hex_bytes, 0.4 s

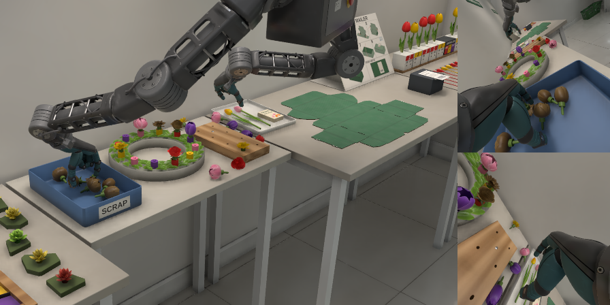R 41 719 1954, 34 87 37, -72 0 69, 47, tips 15 4 125, 15 89 125, 6 44 75, -10 41 66. L -370 811 1525, 0 100 0, -59 0 -81, 45, tips 15 -5 124, 15 -88 126, 6 -43 72, -10 -41 64. Base. Camera 866, 2 43 90, 100 -4 0

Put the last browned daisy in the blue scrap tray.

80080080080080080081B8008008008008008008008008008008008007F77B95D67FF80079786180080080080080C7FF8007F781480080380E800800800
